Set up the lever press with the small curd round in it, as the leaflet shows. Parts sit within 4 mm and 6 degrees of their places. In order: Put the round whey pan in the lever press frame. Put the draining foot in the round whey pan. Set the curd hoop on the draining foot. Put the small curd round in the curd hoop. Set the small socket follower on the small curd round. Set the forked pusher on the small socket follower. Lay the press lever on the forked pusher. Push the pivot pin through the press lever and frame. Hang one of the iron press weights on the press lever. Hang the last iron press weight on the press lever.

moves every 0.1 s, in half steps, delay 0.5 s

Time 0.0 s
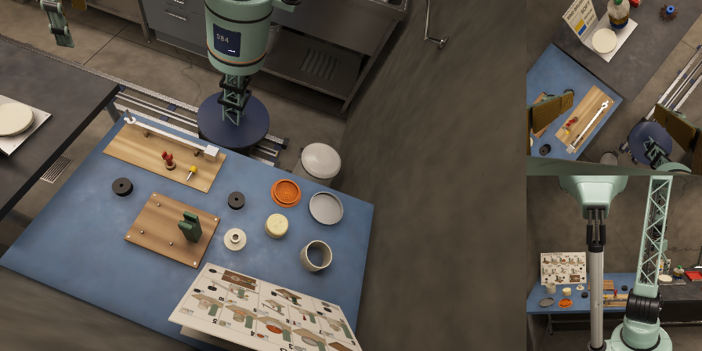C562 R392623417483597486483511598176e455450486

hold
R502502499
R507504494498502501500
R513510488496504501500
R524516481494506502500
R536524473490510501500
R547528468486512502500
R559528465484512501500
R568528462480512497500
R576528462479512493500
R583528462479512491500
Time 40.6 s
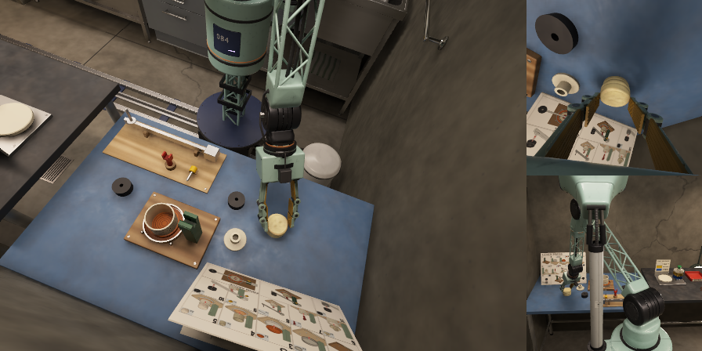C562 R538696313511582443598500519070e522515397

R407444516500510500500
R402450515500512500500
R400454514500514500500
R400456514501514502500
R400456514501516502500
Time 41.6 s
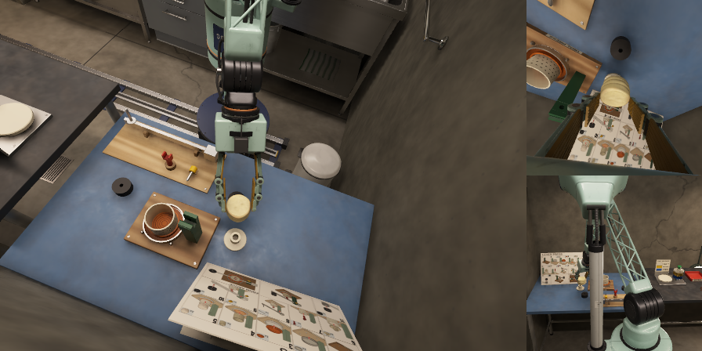C562 R506673318504581442600499506070e501494410

R393478497500516500500
R398488477500514500500
R405502458501512502500
R427524448501512502500
R446534451499510502500
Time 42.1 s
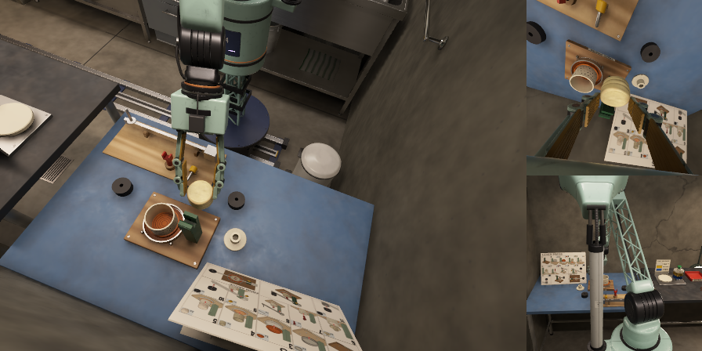C562 R480663323497581442600499494070e486485419

R471540465
R488534480
R498518494
hold
hold
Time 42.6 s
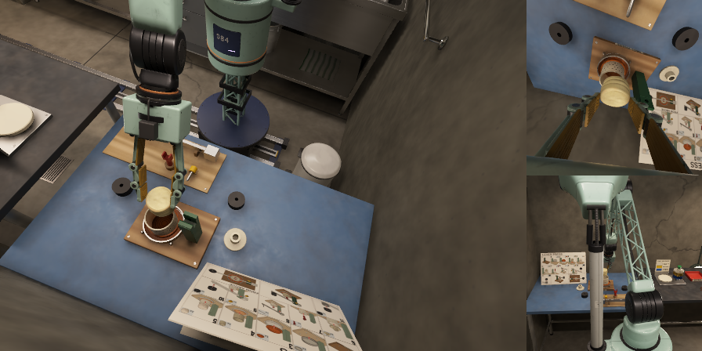C562 R454663315491582444598499482070e473488418

R500500500
hold
hold
R500504500
R500512500
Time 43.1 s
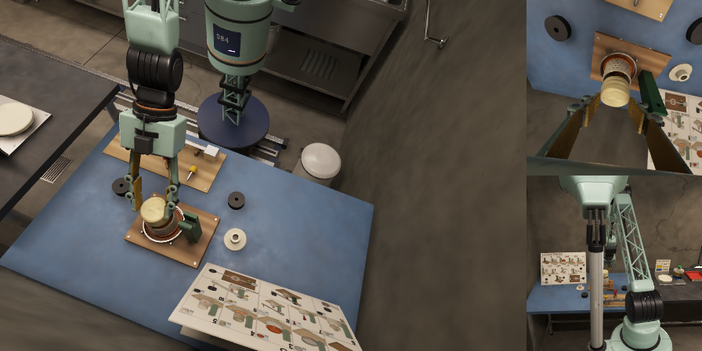C562 R451669312489582443598499480070e471494412

R500520500
R500524500
R500526500
R500528500
R502528501
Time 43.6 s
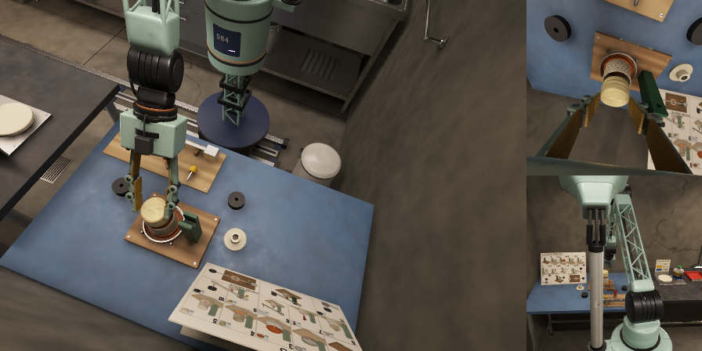C562 R451669312489582443598500480070e471495412

R502526501
R500520500
R500516500
hold
R501502502
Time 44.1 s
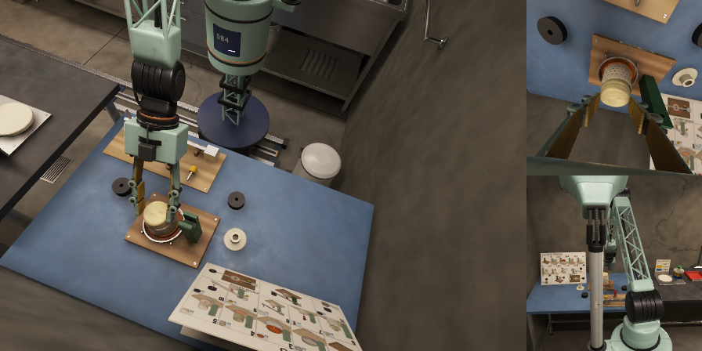C562 R451676312489582443598500480070e470499408

hold
hold
R500500500500500500515
hold
hold
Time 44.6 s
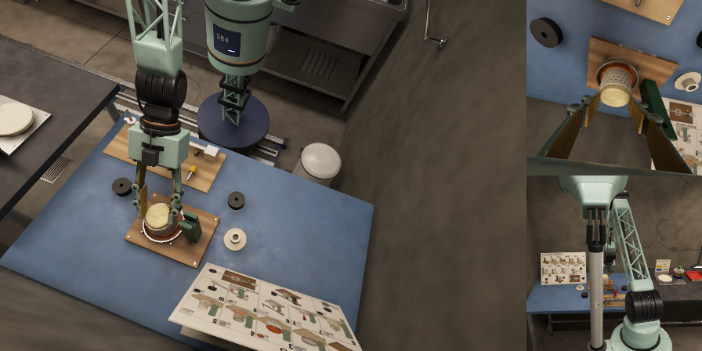C562 R451681312489582443598500480070e470503405

hold
R500500500
hold
R500496500
R499476502
R499456511500500500473
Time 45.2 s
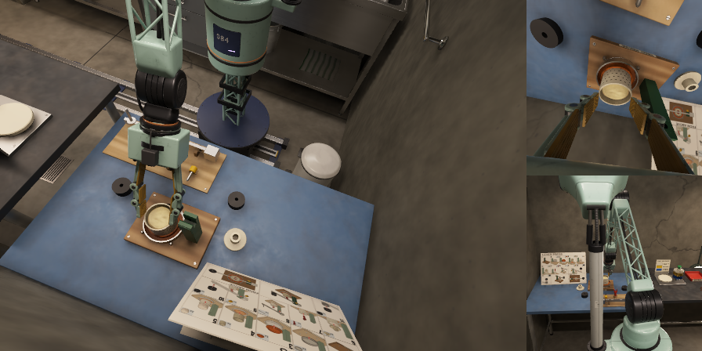C562 R451681312489582443598500480076e470503406

R500446529500498500500
R506450544502496499500
R528466548502494499500
R555482540502492499500
R586494523502490501500
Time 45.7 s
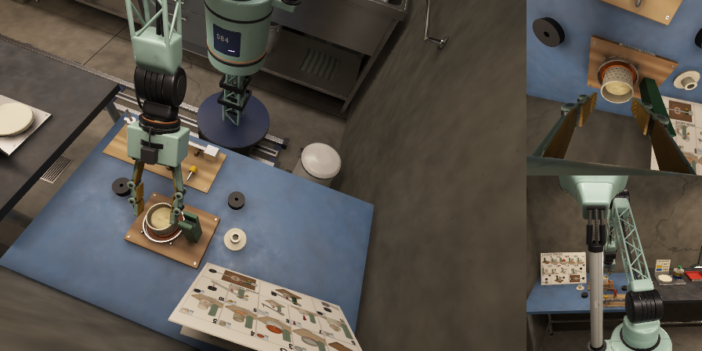C562 R451679312489582443598500480085e470502407

R605500510504490501500
R613504497504490499500
R612510485504488499500
R607520476504488499500
R603530467504488499500
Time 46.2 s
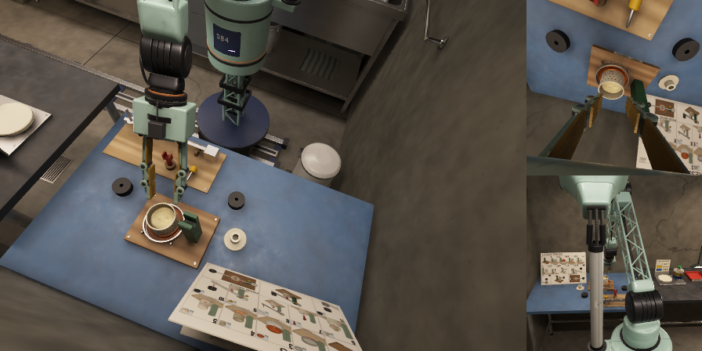C562 R458668322491582443599500485058e473491415

R591544455501488498500
R578554447501488498500
R565564442501488498500
R553566443499490498500
R534560457
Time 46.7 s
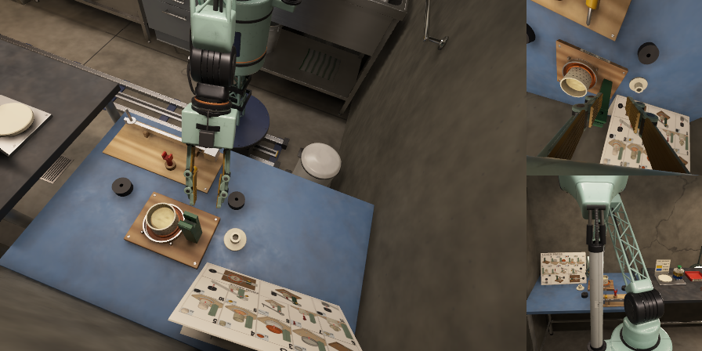C562 R484670320495583444600501493058e490491413

R516548475498496499500
R503526489
R498510499
R498502501
hold
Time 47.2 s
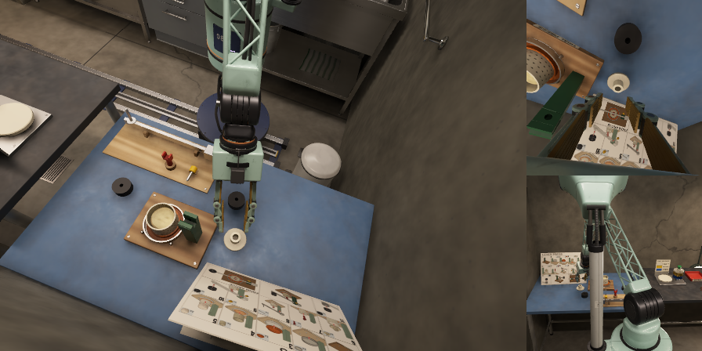C562 R505686305501585447600501503058e501506401

hold
R498512499
R497524497
R498534492
R498534494
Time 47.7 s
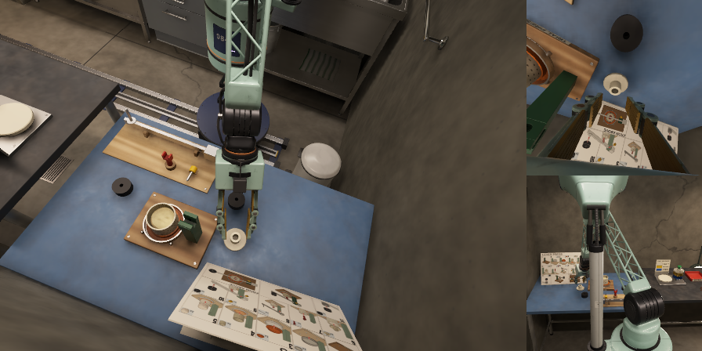C562 R506691303502584446600500504058e502512397

R499530496
R499522496
hold
R500502500
R501502502500500500465
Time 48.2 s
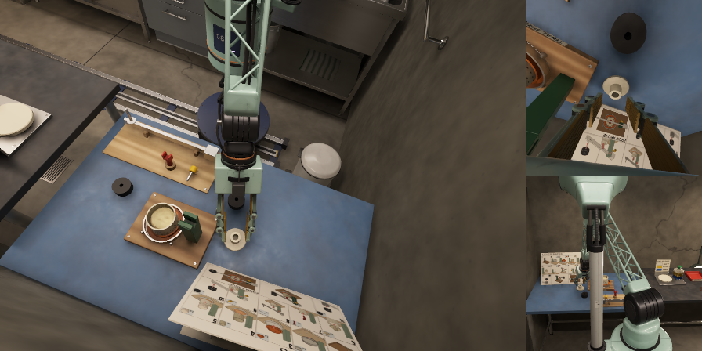C562 R506696302502584446600500504058e502516395

hold
R500500500
hold
hold
hold
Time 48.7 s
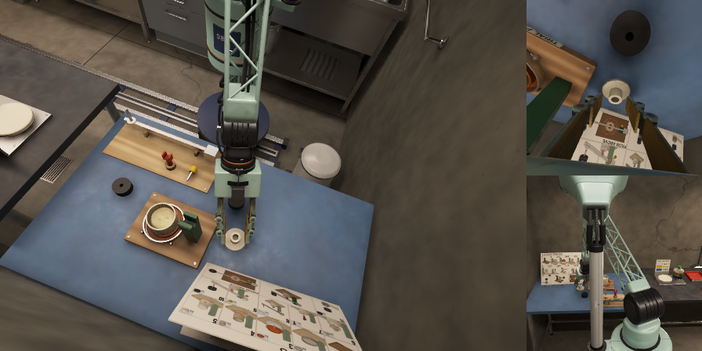C562 R505700302502584446600500504058e502520392

hold
hold
hold
R500500500500500500490
hold
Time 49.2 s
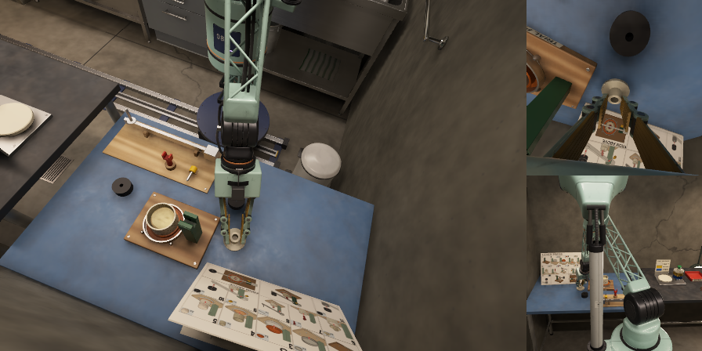C562 R506700302502584446600500504031e502520392

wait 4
R499480502
R492458509
R475438528
R458432543
R444436558
R435442562502498499500
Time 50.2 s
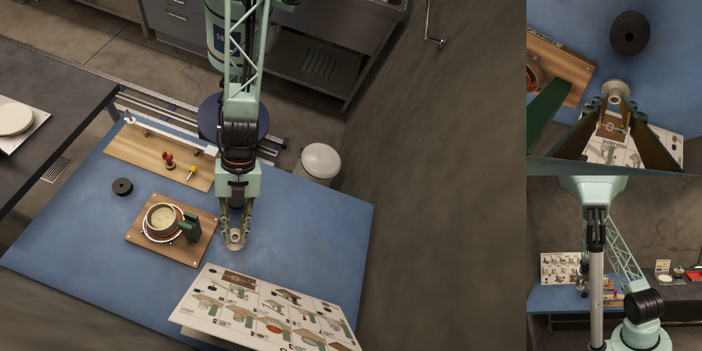C562 R506700302502584446600500504030e502520392

R426448561
R420450554
R413452544
R407452531
R405454508502498501500
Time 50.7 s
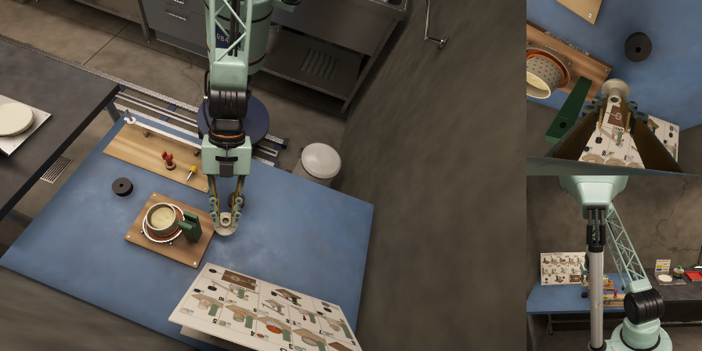C562 R496684312502584445600500504030e496506401

R406458485
R410470463
R419482450500500500500
R434504450
R449524458
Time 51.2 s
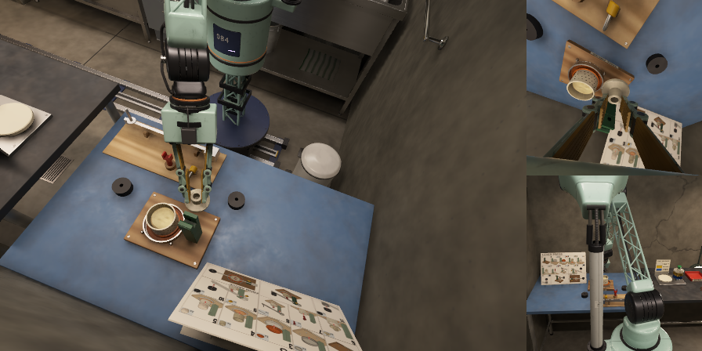C562 R474671323503584445600500505030e480492413

R471532473
R487528485
R497518497
hold
hold
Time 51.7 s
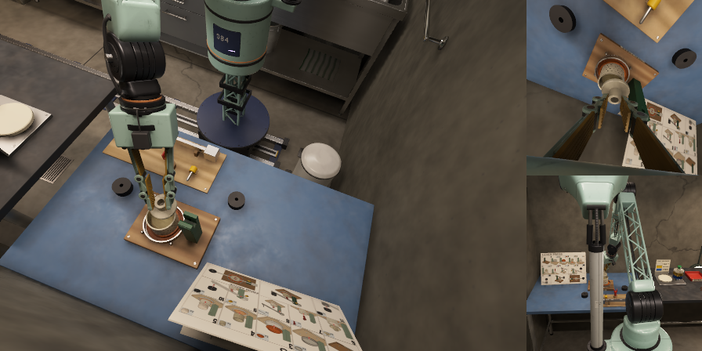C562 R453668314504585447600499507030e466492416

R502500499
R502502499
R504506501
R506510500
R504516501
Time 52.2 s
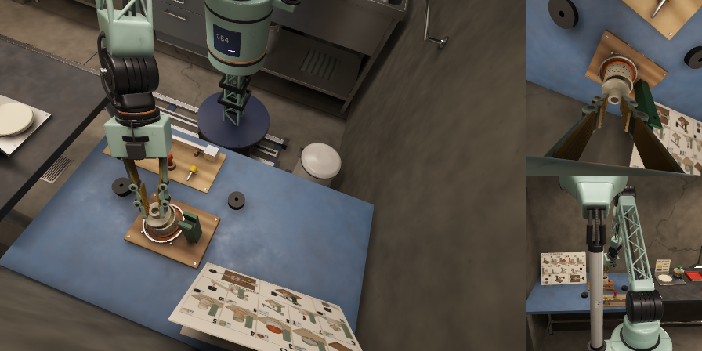C562 R450672312503584446600500506030e462498412

R502522501
R500524500
R499526498
R498520499
R498514499
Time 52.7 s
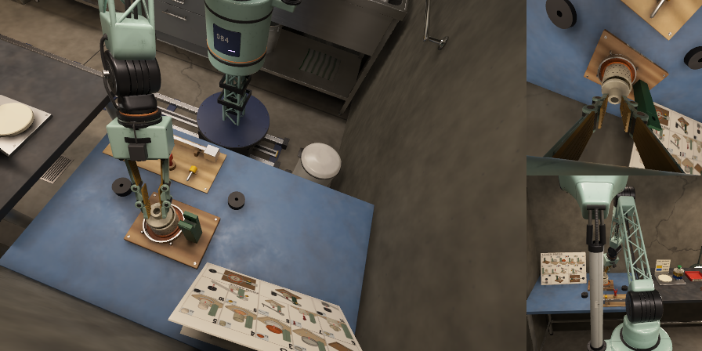C562 R451674311503584446600500506030e463498411

R498508501
hold
hold
hold
hold
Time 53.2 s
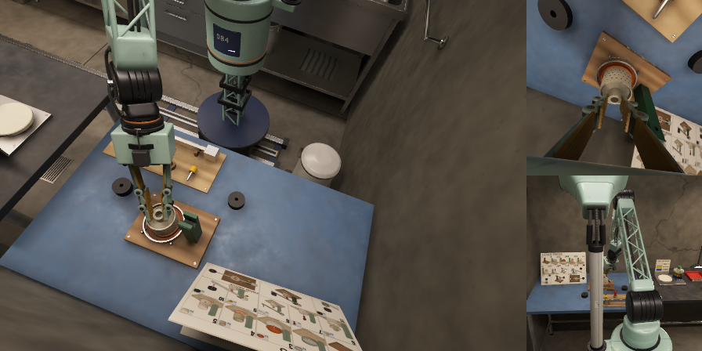C562 R451680311504584446600500506030e462503408

R500502500500500500516
hold
hold
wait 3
R501490502
R499470504
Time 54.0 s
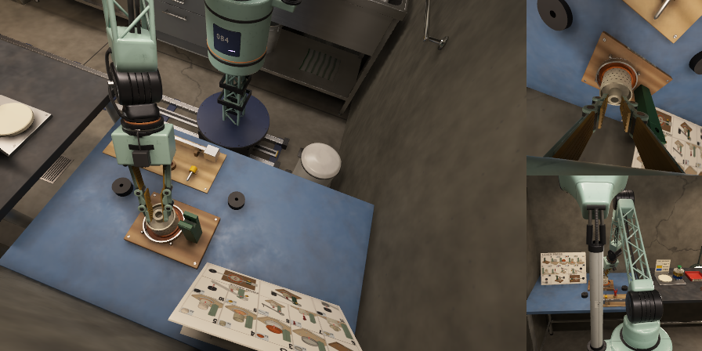C562 R451680311503584446600500506032e462503407

R499454519500502500507
R497452542502508499500
R496458566502514499500
R494470581502518499500
R495484591504520499500
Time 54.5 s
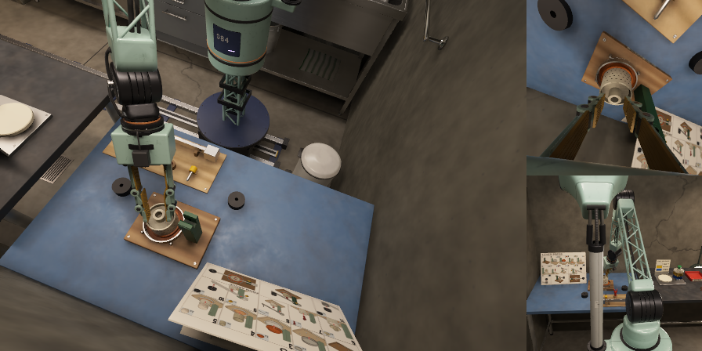C562 R451680311503584446600500506047e462503408

R496492597504522501500
R497496599504522501500
R498502602506524500500
R496510601506524500500
R496520603506524500500
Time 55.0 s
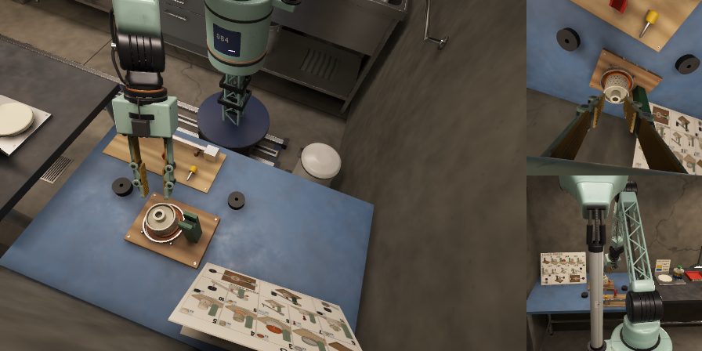C562 R450669326498584446600500496047e464491417

R495532593506522500500
R496542580504518501500
R496548559504514501500
R495548533
R497536511
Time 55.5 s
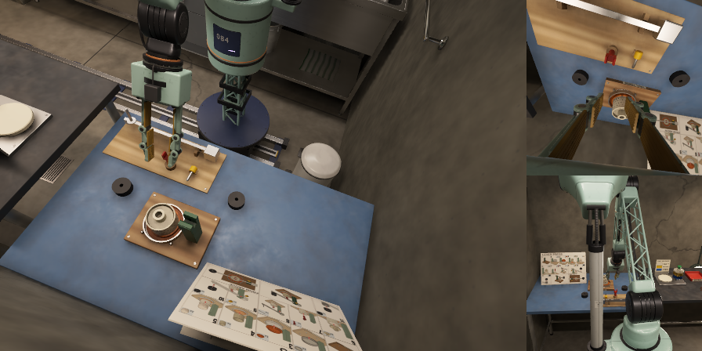C562 R449669352487585449597499475054e467483425

hold
hold
hold
hold
R499514496
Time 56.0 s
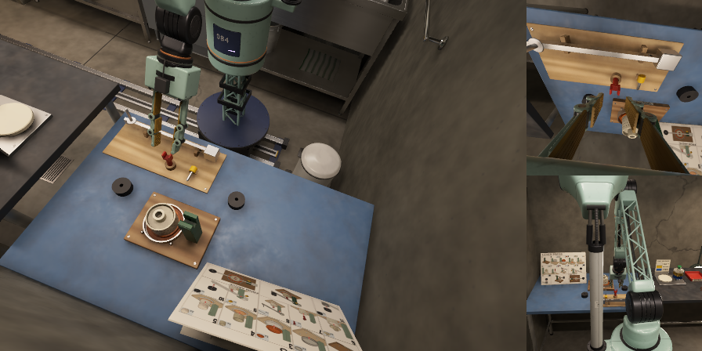C562 R448679368482586452593500464054e466488419

R496528495502498499500
R496542493
R496540493500498500500
R498532494
R499524496
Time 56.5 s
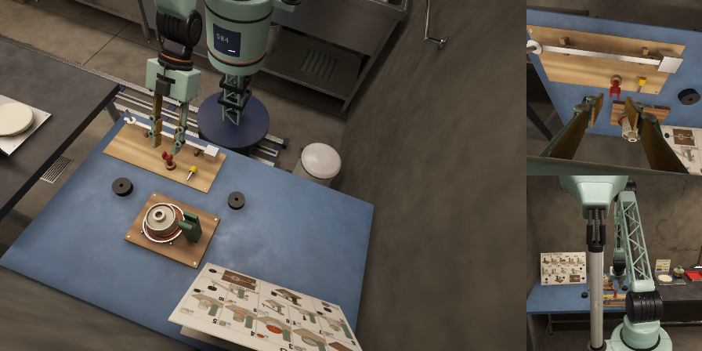C562 R448680368481586453593500464054e466490418

R500510500
R500504500
hold
R500500500500500500465
hold
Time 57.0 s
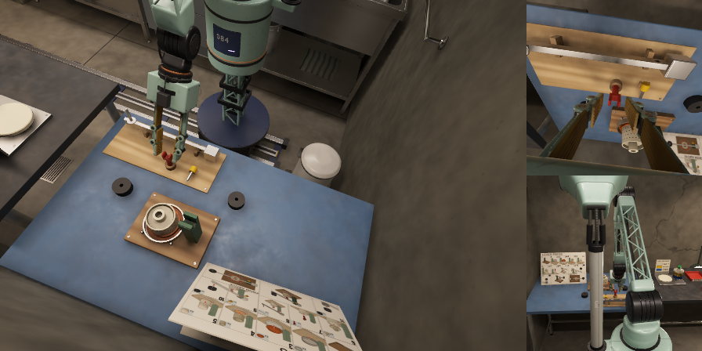C562 R447690366482587453594500465054e464498411

hold
hold
hold
hold
hold
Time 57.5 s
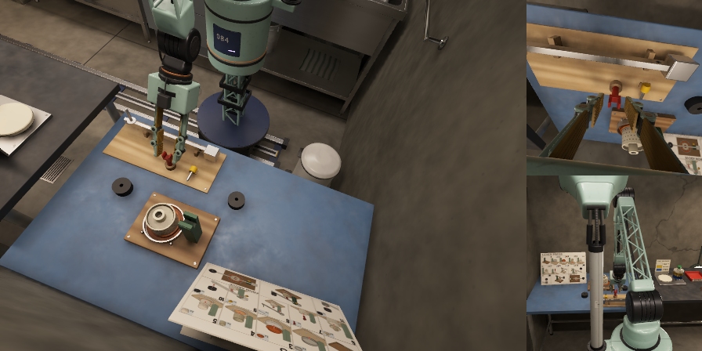C562 R447691366482587453594500465046e463499410

hold
R500476500
R499452498500498500500
R500432485500484500500
R501428468499472498500
R501440458501464498500
R500452456499460498500
